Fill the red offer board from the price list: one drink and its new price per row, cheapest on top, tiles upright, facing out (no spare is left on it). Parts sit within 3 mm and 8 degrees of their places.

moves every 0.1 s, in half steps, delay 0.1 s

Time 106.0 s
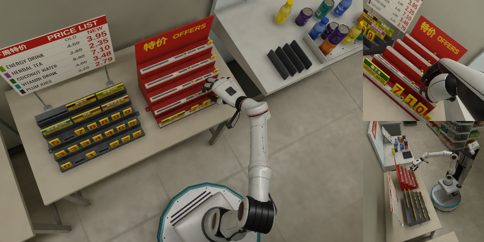C569 R560805397477593527443464574012t524569672i530604678m505600678r487547595l472547589e582732259

R399458486502502501500
R396460486502502501500
R396466486504502502500
R391468487504502502500
R391472488503502504500
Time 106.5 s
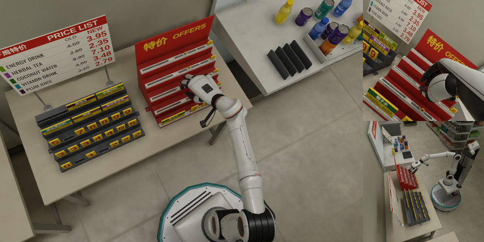C569 R533795394478593528445464575012t524569672i530604678m505600678r487547595l472547589e581732252

R392472489503502504500
R394476490502504501500
R392478491
R390482490503502504500
R389484492503502504500
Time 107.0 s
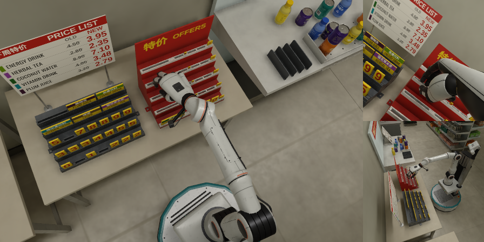C569 R504788391479593530447464577012t524569672i530604678m505600678r487547595l472547589e581732255

R388488494
R389492497502502501500
R391498497
R399502499503502504500
R407508501
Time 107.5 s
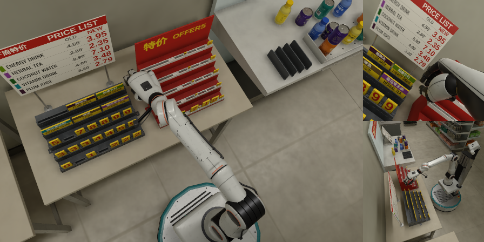C569 R474786390480593531449463577012t524569672i530604678m505600678r487547595l472547589e572733266

R420512500
R436520501
R451528501
R475536502
R495540502
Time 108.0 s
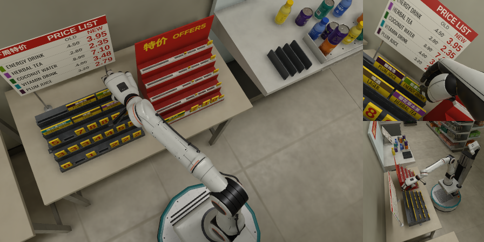C569 R452790390479592532450462578012t524569672i530604678m505600678r487547595l472547589e561737274

R503534499
R504522500
R504510500
hold
hold
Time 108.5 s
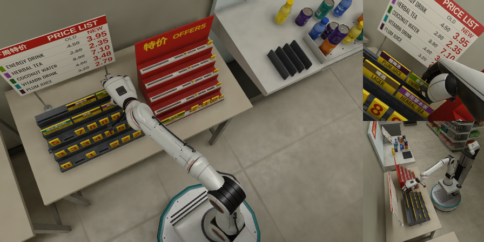C569 R451798390479592533450461577012t524569672i530604678m505600678r487547595l472547589e560737275

hold
hold
hold
R504496500
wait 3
Rt502508496i501494501m500493501
hold
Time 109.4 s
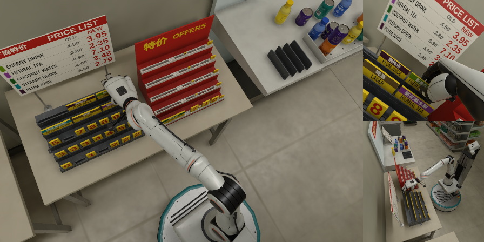C569 R452798390479592533450461577012t524569672i530604678m505600678r487547595l472547589e560737275

Ri501494501m500493502
Rt501504498i500494501m500493501
Rt501506497i500494501m500493501
Rt502509495i500494500m500492500
Rt502511494i500494500m500491499
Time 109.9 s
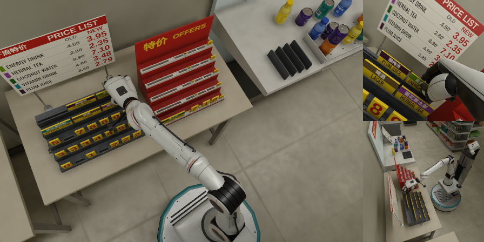C569 R452798390479592533450461577000t525575669i531597681m505593682r487547595l472547589e560737275

R503498499500502500500t502513493i500492499
Rt502514492m500492498
hold
hold
R504480497
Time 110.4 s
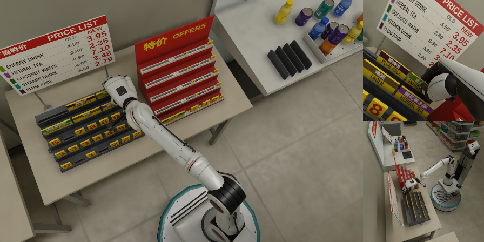C569 R452798390479592533450461578000t526576668i532596681m505593683r487547595l472547589e560737275

R504460495
R509450495
R517456492500498500500
R536464488t499502499
R557468482500496500500
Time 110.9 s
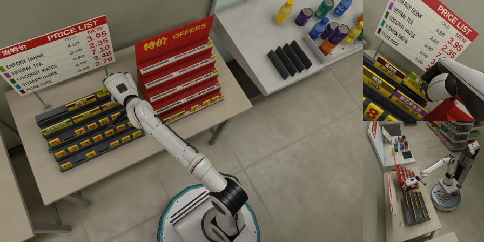C569 R453789389479592533450461577000t526576668i532597681m505591683r487547595l472547589e562736273

R577476477t499503500
R589484475501496498500t498506499
R600496476499494497500t498508498
R606508481499494497500t498510496
R611518486498494499500
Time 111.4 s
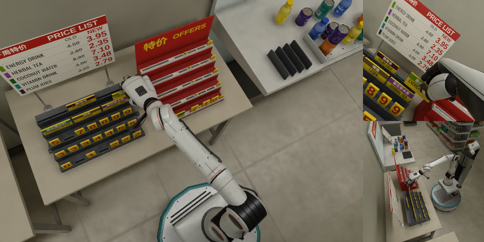C569 R474784384478592533447460575000t526575670i531596681m504590683r487547595l472547589e576733261

R608526491498494499500
R607534497499496497500
R603540502497496496500
R599546505497496496500
R588546506499496497500
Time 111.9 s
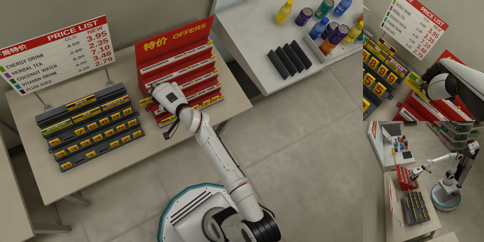C569 R502792382476592532443460572000t525575670i531596681m504591683r487547595l472547589e584733248

R572544507
R555540506
R530536503
R511530501499500497500
R502522501
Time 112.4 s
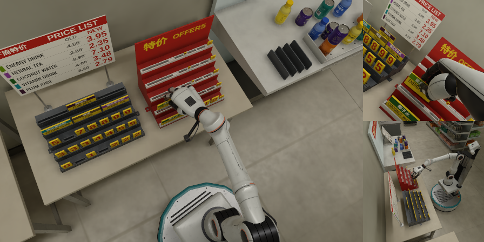C569 R519803383476592531441461571000t525575670i531596681m504591683r487547595l472547589e583733245

R500512500
R500508500
hold
R501502498
R501500498
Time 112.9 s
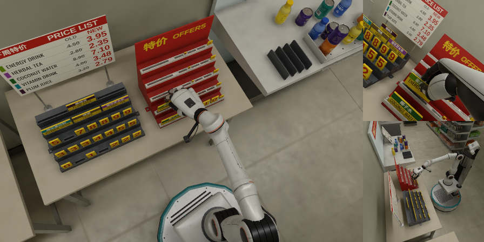C569 R519807383477592531441461571000t525575670i531596681m504591683r487547595l472547589e583733246

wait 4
R498500499
hold
hold
hold
R500500500497502501500
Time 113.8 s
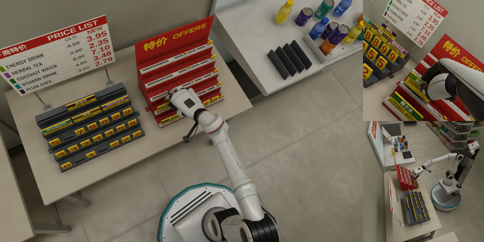C569 R519807383477592531441462571000t525575670i531596681m504591683r487547595l472547589e583733246

R499504502493506501500
R498506504491506500500
R499508502496504500500
R502510501
R501510498
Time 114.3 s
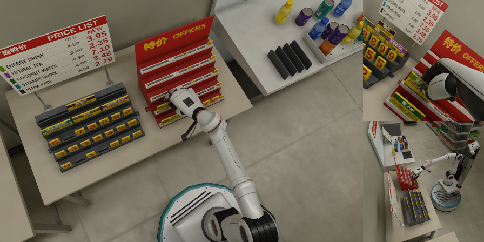C569 R519809383478594527444465575000t525575670i531596681m504591683r487547595l472547589e583733248

R503510499
R501510498
R500510500
R500510500
R501510498
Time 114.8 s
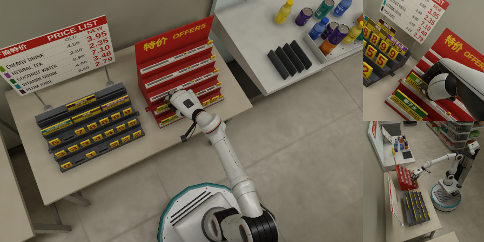C569 R519812383478594527444465575000t525576670i531596681m504591683r487547595l472547589e583733249

hold
hold
Rt499495501i500498499m500499499
Rt498488503i500503500m500507500
Rt497483504i500505500m500509500
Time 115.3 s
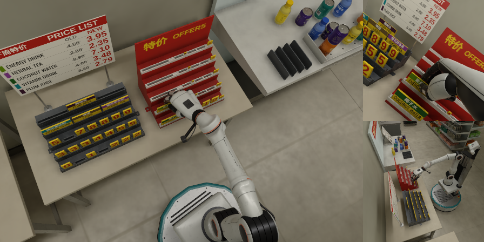C569 R519813383478593528444464575000t525574670i531597681m504592683r487547595l472547589e583733249

Rt497485503i500506501
R502498501t499500500i499503499m500502498
Rt501508498i499505499m501501498
Rt502510498i499506499m501502498
Ri499504499m501501498
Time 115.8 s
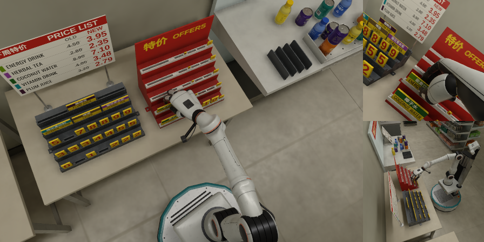C569 R519813383478594528444465575016t523565672i531604680m505600681r487547595l472547589e583733249

Rt501503500m501500498
Ri500499499m500499498
Ri500498499m500500499
Ri500498499
hold
hold
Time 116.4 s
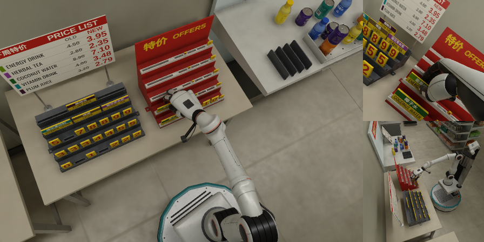C569 R519813383478594528444465575012t524570672i530605679m506600678r487547595l472547589e583733249

hold
hold
hold
hold
hold
